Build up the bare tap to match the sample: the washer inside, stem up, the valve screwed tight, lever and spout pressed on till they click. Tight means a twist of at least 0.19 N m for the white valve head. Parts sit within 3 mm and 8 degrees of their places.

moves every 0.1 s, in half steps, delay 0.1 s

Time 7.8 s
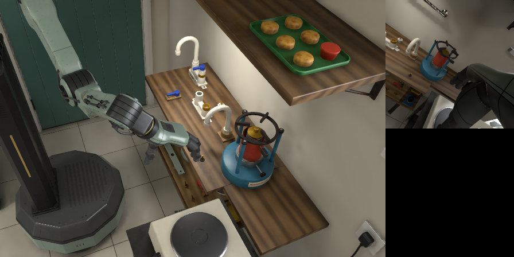C546 R496705419500600500594500534115t519487648i527625649m505626650r484626645e423683466

hold
B503500496
B510500484
B520499470
R502502498 B528499458
B533499452
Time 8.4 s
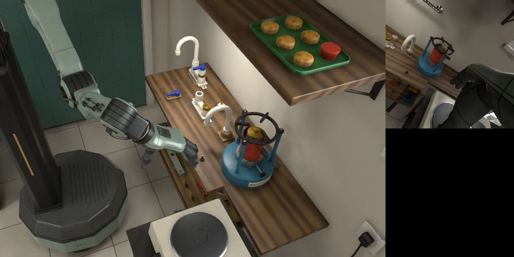C546 R494704411500600500596500527115t519487648i527625649m505626650r484626645e424683464

B534498449
B532498450
B527499460
B519499473
B510500486
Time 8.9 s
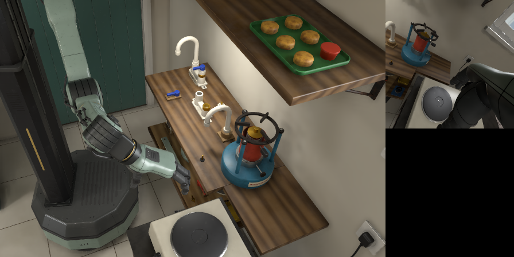C546 R489705393500600500599500510115t519487648i527625649m505626650r484626645e428683457

R499498504
hold
hold
hold
hold
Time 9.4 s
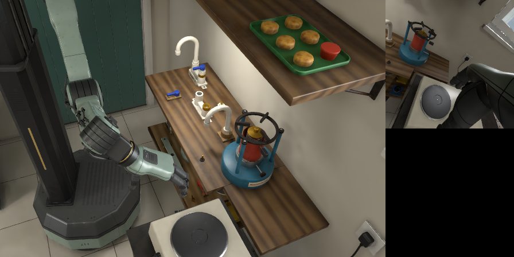C546 R488705392500600500600500509115t519487648i527625649m505626650r484626645e429683456

hold
Ri498500500m500489500r500496501
Ri496500500m500459491r500473498
Ri494500499m501435465r501432476
Ri494500499m503442447r502430446
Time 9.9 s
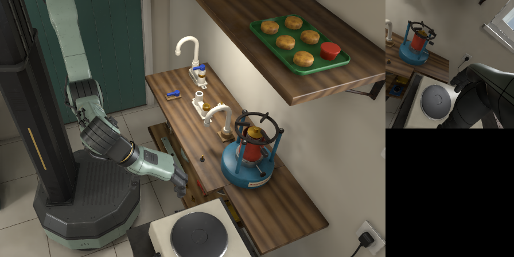C546 R488705392500600500600500509105t519487648i524625649m505598646r484608646e429683456

Rm501469455r503455439
Rm501491473r502487458
hold
Rm500500495r500500495
Rm500500498
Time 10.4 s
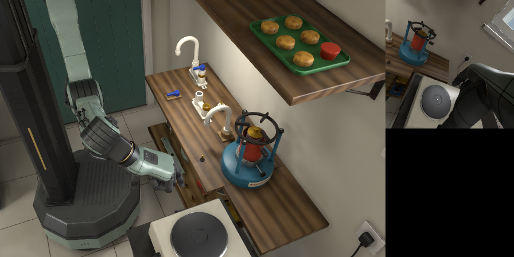C546 R489705392500600500600500509083t520487648i519625648m508553591r486548581e429683456

R504506511500502500500t500503501i500490502
R512520529500506500500t500507501i500487502
R519532545500510498500t500510501i500485501
R523538554500514498500t500511500i500488500
R525540556500514498500t500510500i500489500
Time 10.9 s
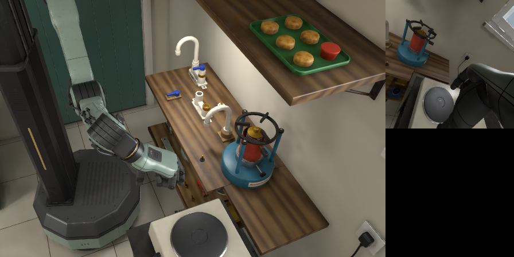C546 R492710399501600500600499503067t520496649i520610650m508553590r486548580e429690461

R527540559500514498500t500510500i500490500
R525540558500514498500t500511500i500489500
R525542558500514498500t500511500i500489500
R525542558500514498500t500511500i500489500
R525540558500514498500t500511500i500489500
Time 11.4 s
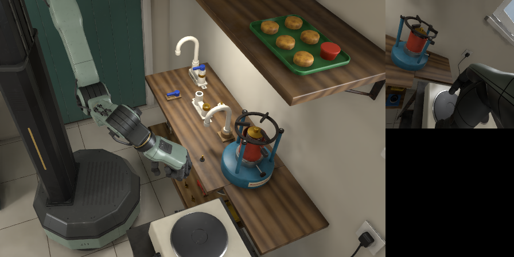C546 R499721415502600500599498489042t520512649i520593650m508553590r486548580e429704477

R527540559498514498500t500511500i501489500
R525542558498514498500t500510500i501490500
R525542558500514498500t500510500i500495500
R525540558500514498500t500510500i500496500
R525540558500514498500t500502499i500496499
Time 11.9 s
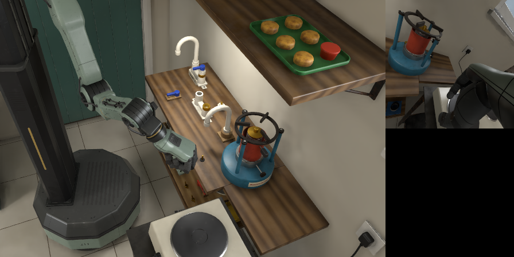C546 R506732431504600499597496475020t520527649i521580650m508552590r486548580e427714493

R525540558498514498500t501511497i502485496m500500497r500500497
R527542559498514498500t500501500i499500500m501500500r501500500
R527542559500514498500t499502501i499504501m500500501r500500501
R525540556500514500500t499497501i499505502
R525540556498514498500t501509498i502491498m500500498r500501498
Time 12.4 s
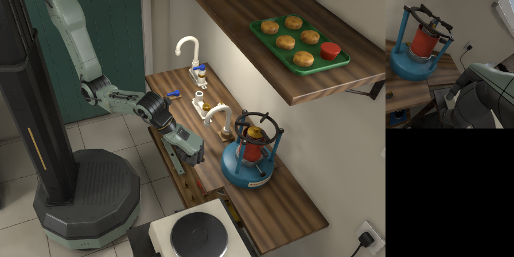C546 R513744447505600498592495462012t519533649i521577650m508553590r487548580e423720508

R525540558498514498500t500501500i500501500m500500499r501500500
R525540558498514498500m500500501r500500501
R525540558498514498500m500500501r500500501
R525542558500514498500m500500501
R525542558498514498500
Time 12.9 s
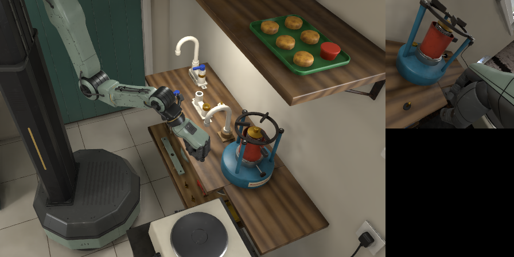C546 R520755463506600496586493450012t519534649i521577650m508553590r487549580e419723519

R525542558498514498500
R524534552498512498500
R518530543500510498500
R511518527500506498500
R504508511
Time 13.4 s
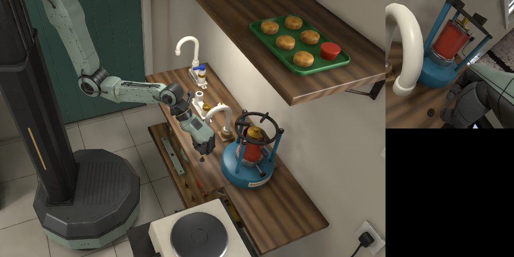C546 R526765476507600495580491440012t519534649i521578650m508553590r487549579e417724525

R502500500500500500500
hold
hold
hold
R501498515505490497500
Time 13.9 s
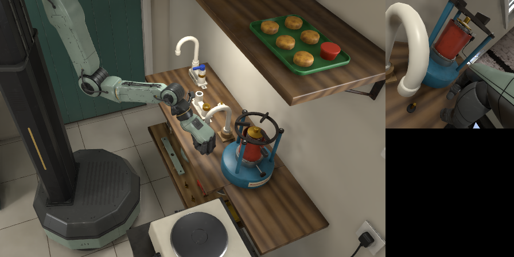C546 R527765477507600495579491440012t519534649i521578650m508553590r487549579e417724525

R504498529511480494500
R508500540516472493500
R509502545518470492500
R507502536516474493500
R505500526511482496500
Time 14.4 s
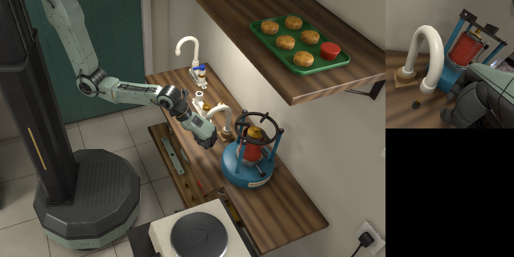C546 R529765486513599508590492457012t519534649i521578650m508553590r487549579e415725525

R503500513507490497500
R501500504
R500500500502500500500
hold
R500500500504500501500
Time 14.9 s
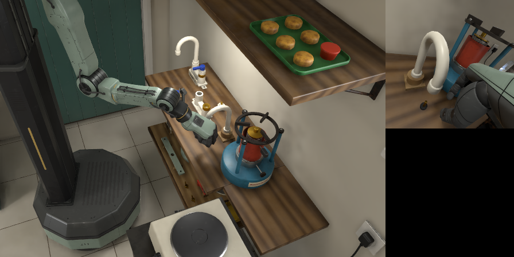C546 R530765489513598513592493463012t519534649i521578650m508553590r487549579e415725525

R500504500517500495500
R502510500535500491500
R502514500548498487500
R504514501554498485500
R504512501548498487500
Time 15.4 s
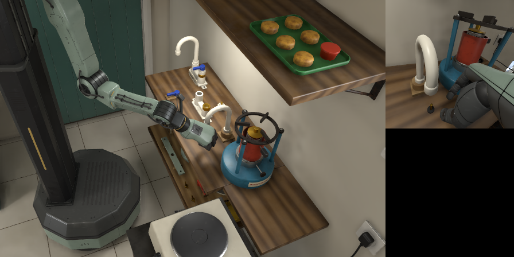C546 R530767491520589541592497462012t519534649i521578650m508553590r487549579e416724521

R502510500535500491500
R500506500520500494500
hold
hold
hold
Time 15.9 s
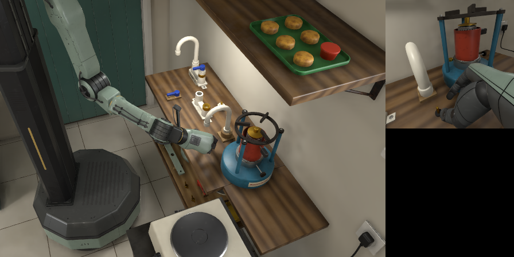C546 R531768492525576560593499462012t519534649i521578650m508553590r487549579e419723517

R506510511
R510520522
R510526529
R511526527
R508526522
